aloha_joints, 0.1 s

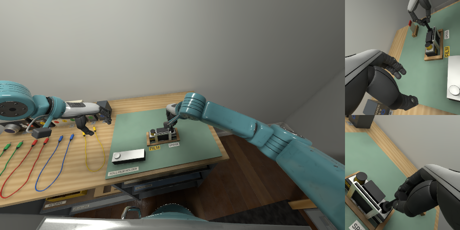R joints 63 19 -69 107 32 -81 53, 481 15 126, 1 6 -100, 91 41 3, 4, tips 15 35 124, 22 55 125, 4 53 124. L joints 41 85 -35 131 80 -57 10, 396 293 195, 0 0 -100, -81 58 0, 54, tips 15 -12 124, 21 -81 126, 4 -81 126. Torso joints 342. Base. Head 2 48. Camera 135 2 556, 67 2 -74, 3 -100 0
[0.715, 1.475, -0.617, 2.288, 1.404, -0.987, 0.178, 0.56, 0.015, -0.012, 0.124, 0.021, -0.081, 0.126, 0.004, -0.081, 0.126, 1.095, 0.326, -1.200, 1.866, 0.563, -1.409, 0.925, 0.04, 0.015, 0.035, 0.124, 0.022, 0.055, 0.125, 0.004, 0.053, 0.124, 0.342, 0.000, 0.000, 0.000, 0.027, 0.832]

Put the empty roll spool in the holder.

[0.715, 1.475, -0.617, 2.288, 1.404, -0.988, 0.178, 0.56, 0.015, -0.013, 0.124, 0.021, -0.081, 0.126, 0.004, -0.081, 0.126, 1.069, 0.333, -1.209, 1.855, 0.539, -1.373, 0.925, 0.00, 0.018, 0.044, 0.121, 0.021, 0.047, 0.122, 0.004, 0.052, 0.124, 0.342, 0.000, 0.000, 0.000, 0.030, 0.832]
